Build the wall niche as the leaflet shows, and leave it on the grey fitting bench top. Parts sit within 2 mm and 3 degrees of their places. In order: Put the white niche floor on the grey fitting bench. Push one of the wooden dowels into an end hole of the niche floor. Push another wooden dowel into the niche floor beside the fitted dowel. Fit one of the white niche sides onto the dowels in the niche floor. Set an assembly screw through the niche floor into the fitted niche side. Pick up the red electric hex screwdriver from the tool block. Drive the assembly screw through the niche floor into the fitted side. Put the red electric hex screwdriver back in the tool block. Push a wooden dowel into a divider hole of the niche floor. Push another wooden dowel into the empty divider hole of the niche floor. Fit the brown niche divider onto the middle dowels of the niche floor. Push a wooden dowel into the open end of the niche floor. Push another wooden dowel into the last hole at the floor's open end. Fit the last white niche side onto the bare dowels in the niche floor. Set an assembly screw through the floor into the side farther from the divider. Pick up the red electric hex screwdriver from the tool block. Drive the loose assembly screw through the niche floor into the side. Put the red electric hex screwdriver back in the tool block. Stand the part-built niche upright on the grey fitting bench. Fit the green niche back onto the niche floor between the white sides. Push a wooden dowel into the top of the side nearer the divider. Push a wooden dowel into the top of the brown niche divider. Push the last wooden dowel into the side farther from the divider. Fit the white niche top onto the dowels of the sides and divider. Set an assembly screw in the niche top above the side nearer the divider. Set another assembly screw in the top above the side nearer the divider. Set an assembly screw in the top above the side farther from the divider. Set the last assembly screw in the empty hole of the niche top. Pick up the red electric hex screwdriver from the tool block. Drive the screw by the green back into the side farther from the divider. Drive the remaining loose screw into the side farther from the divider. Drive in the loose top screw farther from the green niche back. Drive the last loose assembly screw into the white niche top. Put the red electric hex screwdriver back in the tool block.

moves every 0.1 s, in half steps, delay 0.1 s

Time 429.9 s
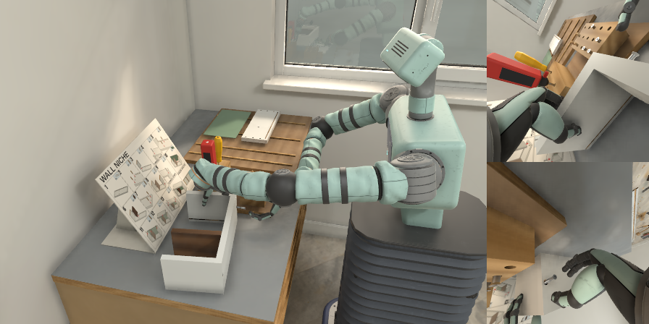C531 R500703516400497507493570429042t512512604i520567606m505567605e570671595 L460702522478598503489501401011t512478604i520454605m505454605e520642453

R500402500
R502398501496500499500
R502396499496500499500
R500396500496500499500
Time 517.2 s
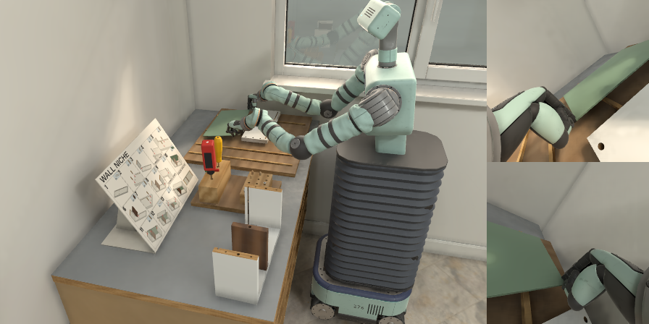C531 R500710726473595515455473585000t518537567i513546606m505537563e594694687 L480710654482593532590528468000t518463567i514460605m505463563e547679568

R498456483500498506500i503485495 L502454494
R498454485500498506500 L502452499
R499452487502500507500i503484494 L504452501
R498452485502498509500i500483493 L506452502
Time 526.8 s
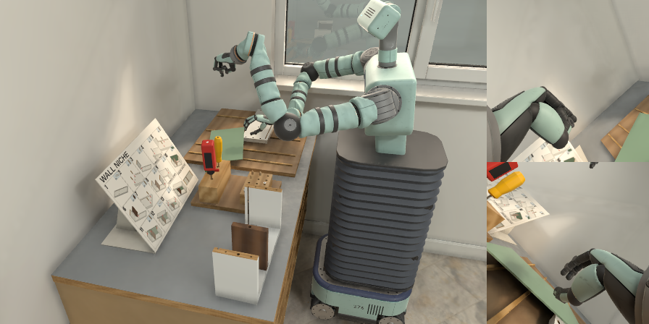C531 R499698642429571501429429502021t513522604i520556605m505557605e572654705 L475619600483593533590528466000t518463567i514460605m505463563e530642538

hold
Rt500496501
hold
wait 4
R499514498
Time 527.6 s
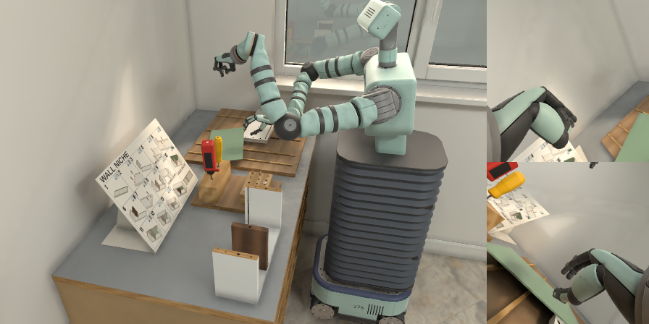C531 R499698642429571501429429502026t513520605i520559605m505559605e572654705 L475619600483593533590528466000t518463567i514460605m505463563e530642538

R497530497500502500500
R495534497
R492532498e494512482
R490526499
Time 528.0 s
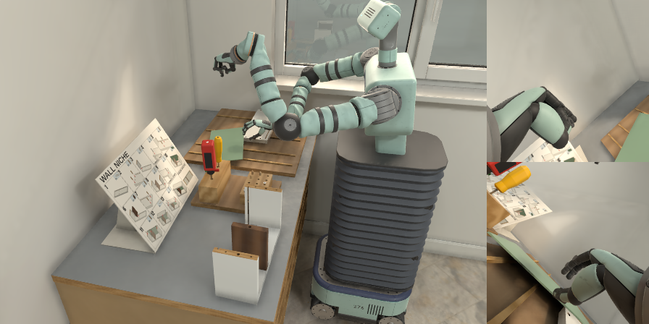C531 R497705641429571502429429502026t513520605i520559605m505559605e572658702 L475619600483593533590528466000t518463567i514460605m505463563e530642538

R488516499
R487512501
R487508503
R487504501
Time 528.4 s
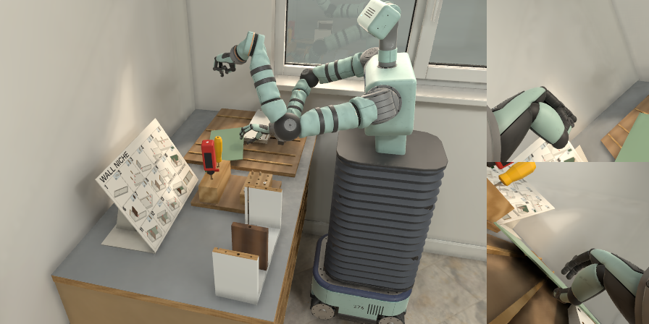C531 R494709641429571502430429502026t513520605i520559605m505559605e571660699 L475619600483593533590528466000t518463567i514460605m505463563e530642538

R487502501
R485502500
R485502500
R487502501
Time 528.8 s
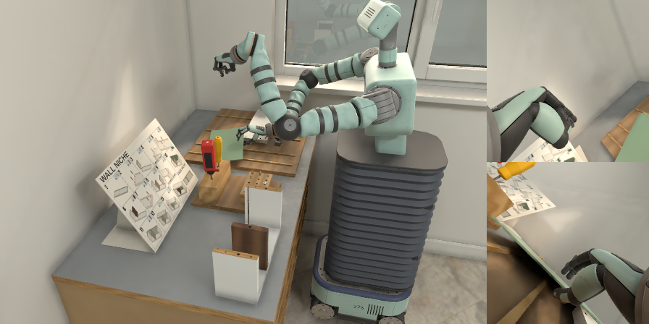C531 R490711641429571502430429502026t513520605i520559605m505559605e570660697 L475619600483593533590528466000t518463567i514460605m505463563e530642538

R491500502
R496498501
hold
hold
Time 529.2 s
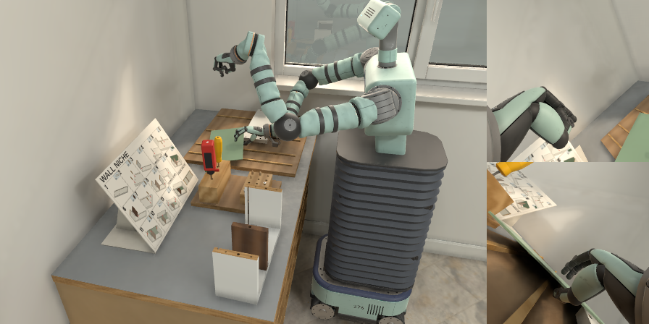C531 R488712641429571502429429502026t513520605i520559605m505559605e570660696 L475619600483593533590528466000t518463567i514460605m505463563e530642538

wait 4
R498492501
R493486502
R494480500e490482497
R496476501
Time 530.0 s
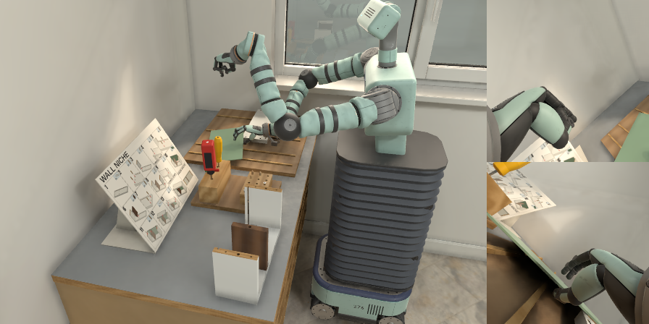C531 R487710641429571502429429502027t513520605i520559605m505559605e569660695 L475619600483593533590528466000t518463567i514460605m505463563e530642538

R496476501
R496476501
R496478501
R498482501
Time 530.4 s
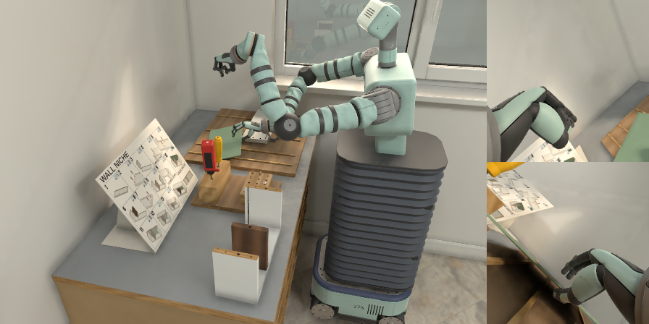C531 R485705641429571502429429502027t513520605i520559605m505559605e568656696 L475619600483593533590528466000t518463567i514460605m505463563e530642538

R500488500
Rt500500499
hold
hold
hold
